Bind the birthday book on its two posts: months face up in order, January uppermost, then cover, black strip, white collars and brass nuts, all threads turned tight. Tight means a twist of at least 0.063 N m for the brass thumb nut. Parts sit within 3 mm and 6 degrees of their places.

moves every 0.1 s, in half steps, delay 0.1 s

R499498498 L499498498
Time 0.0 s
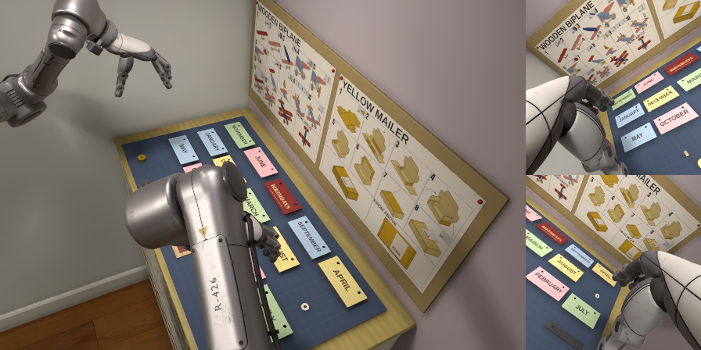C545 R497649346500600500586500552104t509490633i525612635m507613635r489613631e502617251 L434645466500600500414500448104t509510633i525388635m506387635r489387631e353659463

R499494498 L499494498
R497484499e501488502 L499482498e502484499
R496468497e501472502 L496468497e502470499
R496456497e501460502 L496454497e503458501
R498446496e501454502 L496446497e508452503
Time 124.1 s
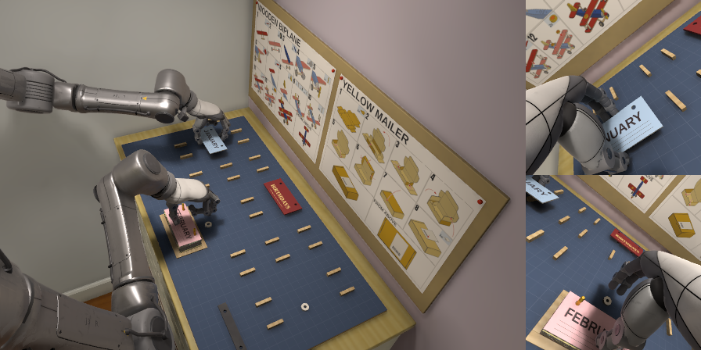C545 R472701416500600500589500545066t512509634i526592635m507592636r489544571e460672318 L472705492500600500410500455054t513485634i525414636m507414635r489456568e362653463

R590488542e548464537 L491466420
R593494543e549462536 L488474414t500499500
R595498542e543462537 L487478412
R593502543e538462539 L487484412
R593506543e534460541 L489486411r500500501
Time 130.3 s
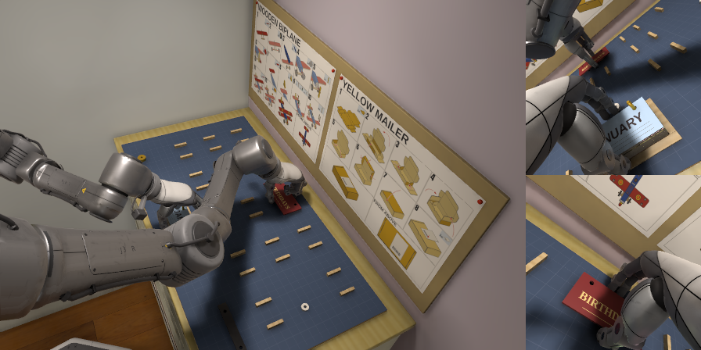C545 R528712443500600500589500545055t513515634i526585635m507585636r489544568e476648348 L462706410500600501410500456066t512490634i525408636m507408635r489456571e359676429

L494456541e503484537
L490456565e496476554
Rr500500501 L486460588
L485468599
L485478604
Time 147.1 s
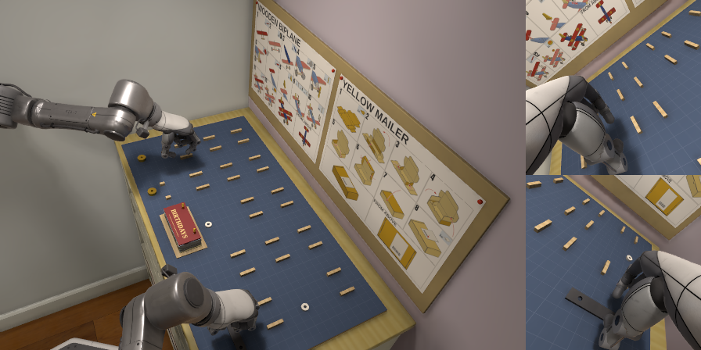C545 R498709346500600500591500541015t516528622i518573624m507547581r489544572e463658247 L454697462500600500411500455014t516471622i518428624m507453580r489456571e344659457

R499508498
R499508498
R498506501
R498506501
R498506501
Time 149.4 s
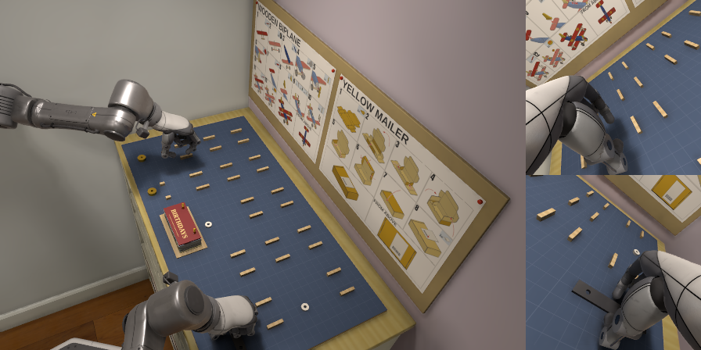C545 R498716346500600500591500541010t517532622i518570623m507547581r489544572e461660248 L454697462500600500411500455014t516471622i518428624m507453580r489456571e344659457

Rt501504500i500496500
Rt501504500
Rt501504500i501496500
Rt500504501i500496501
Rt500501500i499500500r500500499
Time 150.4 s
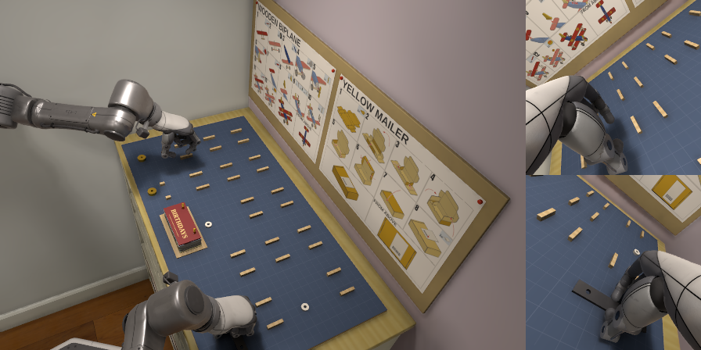C545 R497716346500600500591500541004t517537622i519566623m507547576r489544568e461660248 L454697462500600500411500455014t516471622i518428624m507453580r489456571e344659457

R496458509m500500497r500500497
R488436521m500500497r500500497e524496517
R481426543500498500500m500500497r500501497e531506540
R472430565e531522570
R464440583500498500500m500501498r500501498e525534595
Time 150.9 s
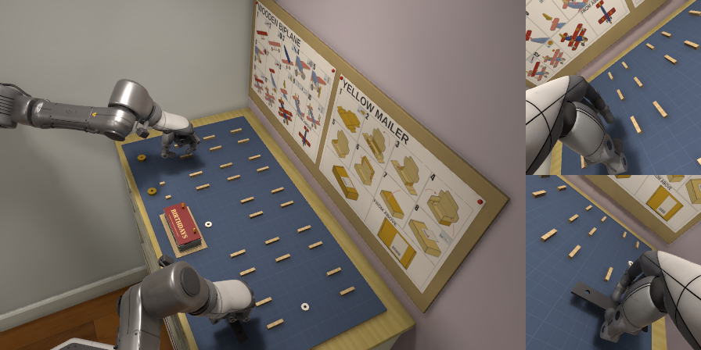C545 R495702352500600500591500541004t517537622i519566623m507547572r489544564e466661256 L454697462500600500411500455014t516471622i518428624m507453580r489456571e344659457

R460452594500498500500e520538611
R456466600e513536619
R456478603500498500500e507530620
R456486603e500524616
R455494601500496500500e495518615
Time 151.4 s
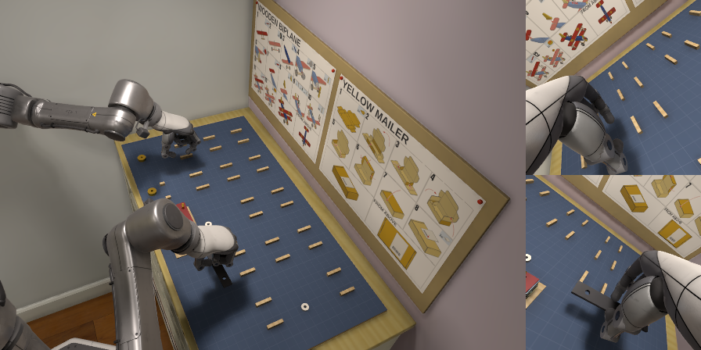C545 R483692381500600500590500543004t517537622i519566623m507548571r489545562e469670286 L454697463500600500411500455014t516471622i518428624m507453580r489456571e344659457

R458502595e490512604
R464508588e487506589
R472512568
R480514544
R489512519
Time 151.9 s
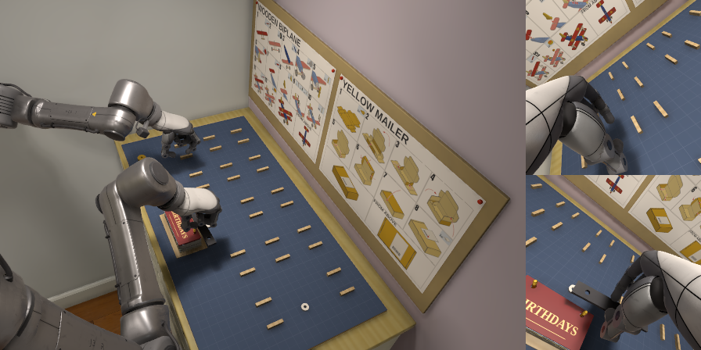C545 R474695401500600499590500544004t517537622i519566623m507548571r489545562e465672307 L454697463500600500411500455014t516471622i518428624m507453580r489456571e344659457

R496506504503498501500
hold
hold
hold
hold
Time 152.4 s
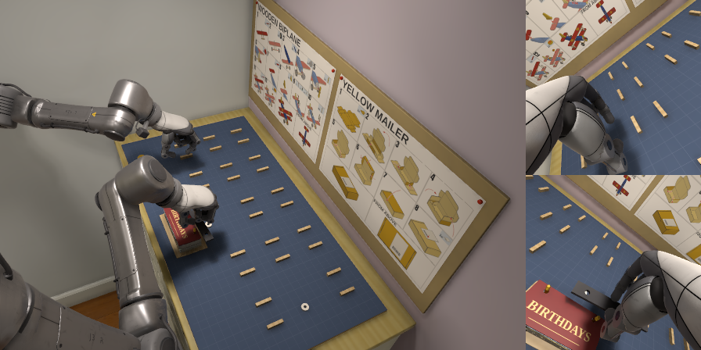C545 R473696403500600500589500545004t517537622i519566623m507548571r489545562e464672308 L454697463500600500411500455014t516471622i518428624m507453580r489456571e344659457

hold
R501498493
hold
hold
hold
R491502509500502500500
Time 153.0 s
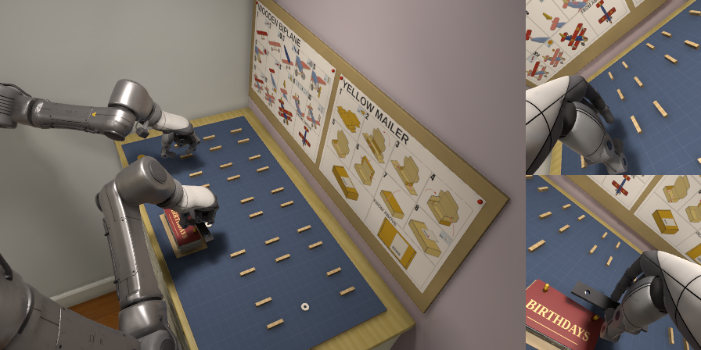C545 R474696402500600500589500545004t517537622i519566623m507548571r489545562e465672307 L454697463500600500411500455014t516471622i518428624m507453580r489456571e344659457

R483506520500504500500
R472514534503506501500
R465518542503508501500e477504543
R471520535503506501500
R481516521
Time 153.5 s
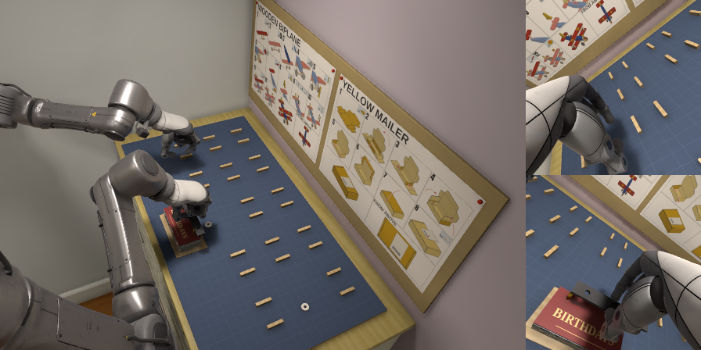C545 R467700411499600502592500540004t517537622i519566623m507548571r489545562e459673316 L454697463500600500411500455014t516471622i518428624m507453580r489456571e344659457

R490512507501502502500
R497508499
R499508498
R499508498
hold
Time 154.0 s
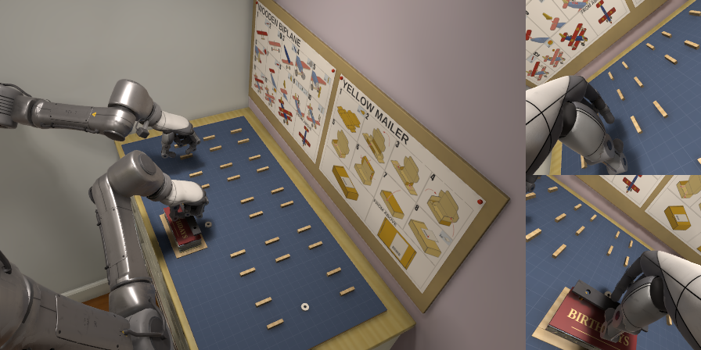C545 R466703412499600502592501539004t517537622i519566623m507548571r489545562e457673317 L454697463500600500411500455014t516471622i518428624m507453580r489456571e344659457

hold
hold
R500506496503500501500
R500512496504500504500
R500514496
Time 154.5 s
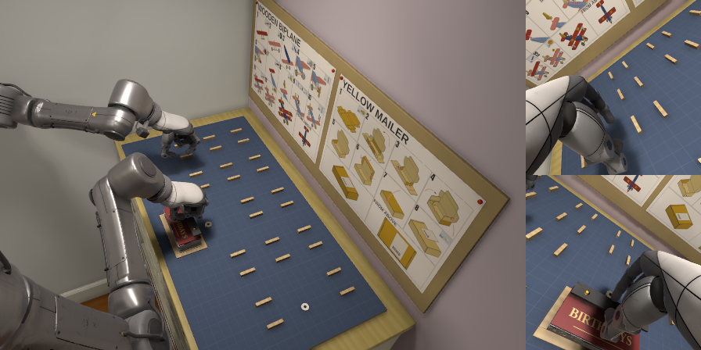C545 R466705412497600503592501539004t517537622i519566623m507548571r489545562e457674315 L454697463500600500411500455014t516471622i518428624m507453580r489456571e344659457

R501510497
R501506497
hold
hold
hold
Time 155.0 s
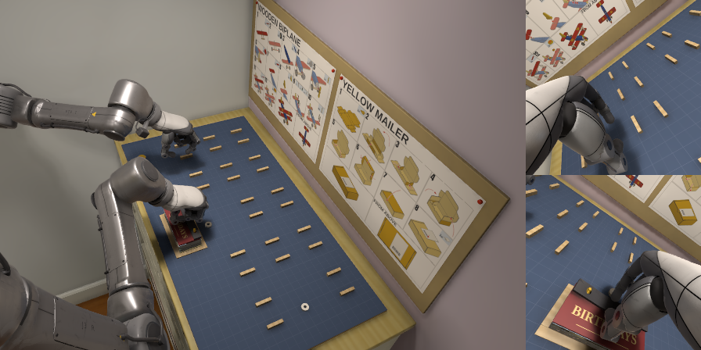C545 R466706413497600504592502539004t517537622i519566623m507548571r489545562e457674315 L454697463500600500411500455014t516471622i518428624m507453580r489456571e344659457

Rt500503499i500498499
Rt500499500i500499500
Ri500501500
Rt500499500 L500498496
Rt500499500i500502500 L504498487500508500500
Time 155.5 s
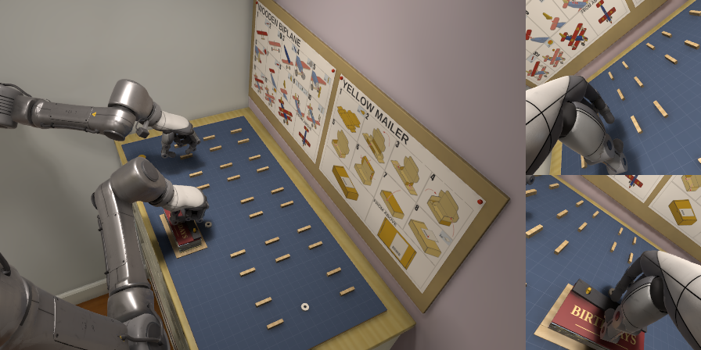C545 R466706412497600503592502539006t517536622i519567623m507548571r489545562e457674315 L454697462500600500410500456014t516471622i518428624m507453580r489456571e344659457

R498496496t499495500i499504500m500499503r500499503 L509502478500516500500
R502486495t499493500i499506500m500499506r500499506 L516504465500524500500
R509474491i499504500m500500506r500499506 L521506453500532500500
R530464476502498499500m500500506r500500505e529490486 L523506448500536500500
R551462459499498498500r500500503e542488468 L523508448500536500500
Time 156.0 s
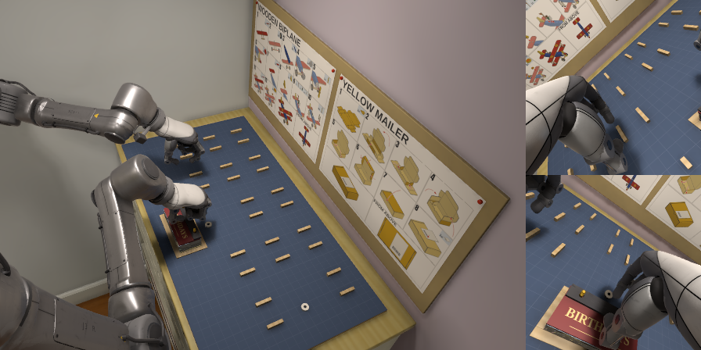C545 R469702410497600504592501540015t516529622i518572623m507547577r489544569e459673313 L459698454500600500403500478014t516471622i518428624m507453580r489456571e347657459

R569470445r500500502e545486452 L524508445500536500500
R582478436499498498500m500500501e545484439 L524508445500538500500
R587488432r500500501e545480430 L523508448500538500500
R587494432499498498500 L523508448499536498500
R587500432497498499500 L523508448499536498500
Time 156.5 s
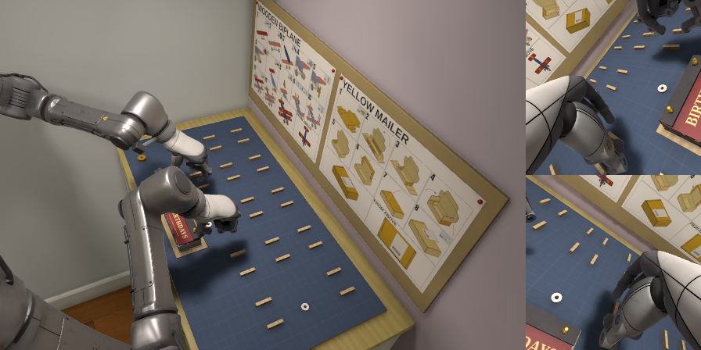C545 R490697395498600503591501541015t516529622i518573623m507547580r489544571e471669297 L466701440500600501401500511014t516471622i518428624m507453580r489456571e355654462

R588504431 L523510448498536501500
R588508431499498498500e533468427 L523510448498536501500
R587510432e532466430 L523510448500536500500
R587512432499498498500e528466435 L523510448500536500500
R585516433e522468442 L524512450499536498500
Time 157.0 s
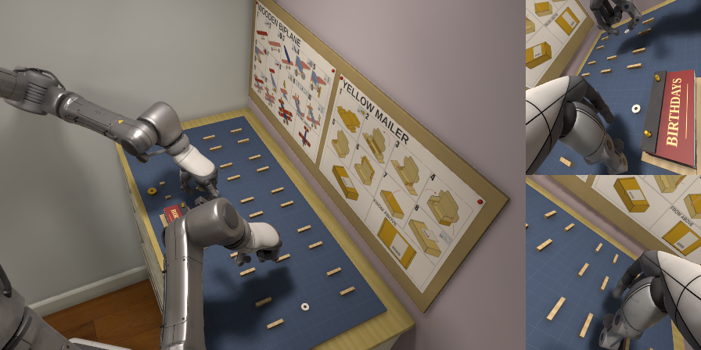C545 R514700377499600501590501543015t516529622i518573623m507547580r489544571e479661278 L472705427500600501410499544014t516471622i518428624m507453580r489456571e367651464

R586520434499498498500e518468446 L522514451499536498500
R584524435e514470453 L520516452498536501500
R576526442498498496500e512474462 L515518463498528501500
R562528451e509480473 L510516475500518500500
R541524466 L503510487500508500500
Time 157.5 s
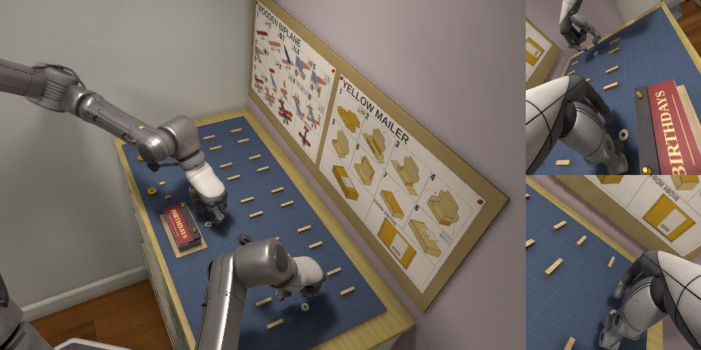C545 R535707362500600500589500545015t516529622i518573623m507547580r489544571e483654266 L478709416500600501425499566014t516471622i518428624m507453580r489456571e379648464

R520520481
R505512493
hold
hold
hold
hold
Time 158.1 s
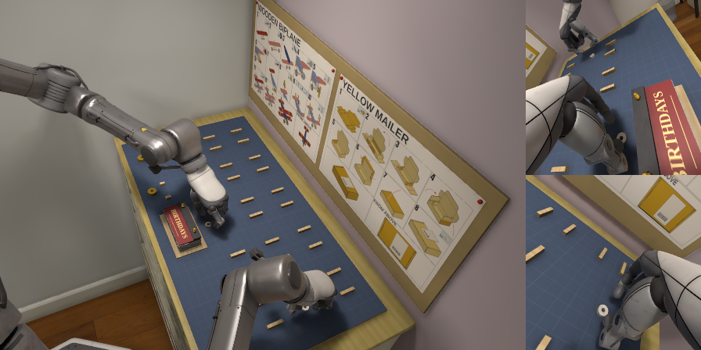C545 R539710359500600500589500545015t516529622i518573623m507547580r489544571e483653265 L478710415500600500426500567014t516471622i518428624m507453580r489456571e379648463

hold
R496496502 L496498502
R495496503
L496498502
hold
R498498501
hold
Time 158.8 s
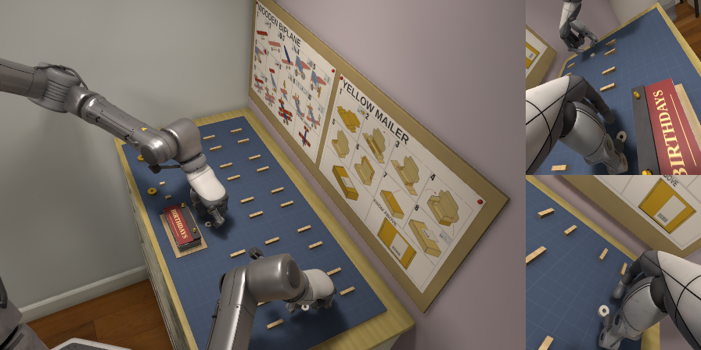C545 R538710360500600500589500545015t516529622i518573623m507547580r489544571e483654265 L478710416500600500426500567014t516471622i518428624m507453580r489456571e379648464

L497504499
L498516501
L498522501
L498522501
L498518501
L498510501
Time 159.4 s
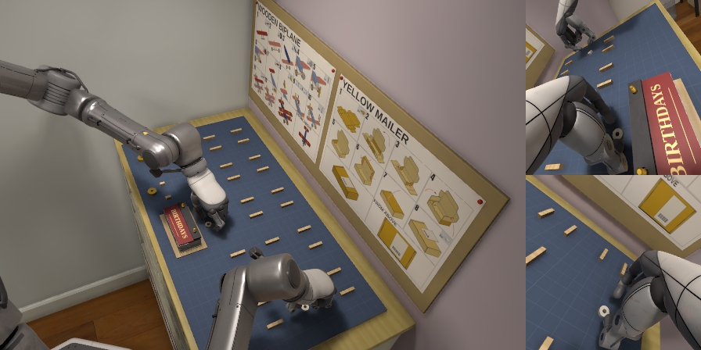C545 R538710360500600500589500545015t516529622i518573623m507547580r489544571e483654265 L478714416500600500426500567014t516471622i518428624m507453580r489456571e379649462

L497504499
hold
hold
hold
Lt500497500i500504500
Lt501495500i501505500
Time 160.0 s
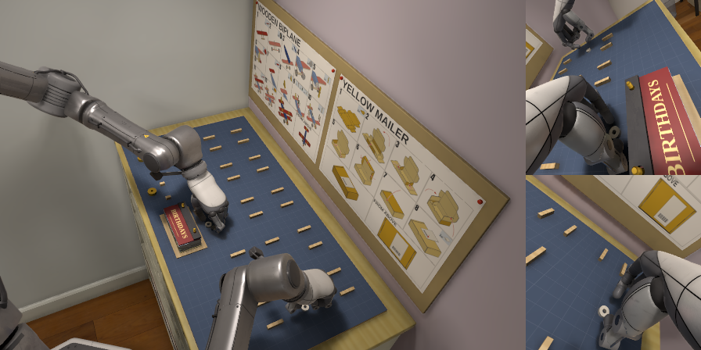C545 R538710360500600500589500545015t516529622i518573623m507547580r489544571e483654265 L478716416500600500426500567012t516470622i518429624m507453580r489456571e379650462

Li501505500
Lt501495500i501505500
Lt501495500i501505500
Lt501495500i500505500
Lt499500500i500501500
